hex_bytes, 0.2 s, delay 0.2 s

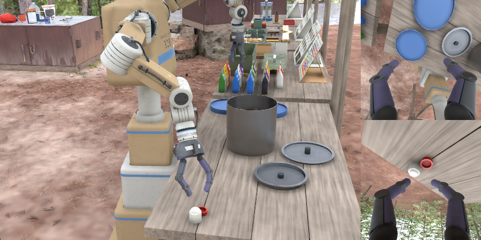R 31 639 1077, 17 88 -45, 85 10 51, 44, tips 0 -31 146, 0 30 146. L 257 469 1961, 0 100 0, 26 0 -96, 99, tips 0 58 146, 0 -57 147. Base. Camera 722, -1 36 93, 100 3 0

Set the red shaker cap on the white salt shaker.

88683482C8A86D694FA6D800800800800800800800800800800800800370800800800800800800800800800
